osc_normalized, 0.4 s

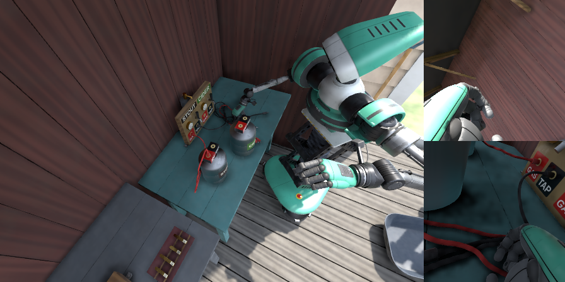R 362 -369 756, -2 25 -97, 100 9 0, 9, tips 17 29 106, 18 64 108, 6 43 74, -10 40 66, -22 39 60. L 497 336 1339, 78 -27 -57, -53 19 -82, 14, tips 17 -27 106, 17 -68 107, 7 -44 74, -10 -40 66, -22 -39 59. Base. Camera 748 513 1898, -11 -58 -81, -94 33 -11

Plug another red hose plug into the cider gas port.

[-0.004, -0.002, -0.004, 0.000, 0.000, 0.000, 0.96, 0.001, 0.034, -0.001, 0.000, -0.034, 0.001, 0.000, 0.000, 0.000, 0.000, 0.000, 0.000, 0.000, 0.000, 0.000, 0.000, 0.000, 0.000, 0.000, 0.000, 0.000, 0.71, 0.000, 0.000, 0.000, 0.000, 0.000, 0.000, 0.000, 0.000, 0.000, 0.000, 0.000, 0.000, 0.000, 0.000, 0.000, 0.000, 0.000, 0.000]
